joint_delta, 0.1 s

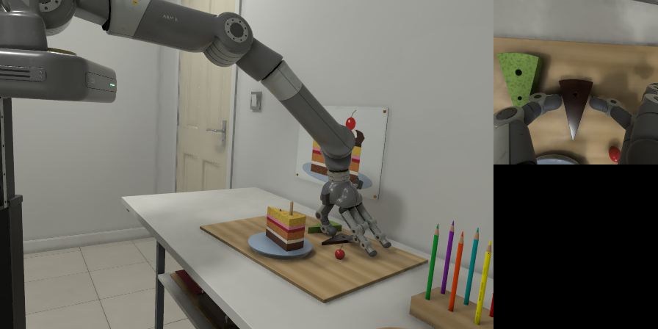R joints -26 87 -18 48 19 43 51, 775 232 18, 17 7 -98, 52 -85 3, 45, tips 0 -35 158, 30 123 159, 0 33 160, -30 122 159. Torso joints 941. Base. Camera 403 -747 365, 8 99 -15, 100 -8 6

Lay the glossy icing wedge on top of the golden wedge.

R500500500500500500500494t500507500i500502498m500495500r500502498 B500500500
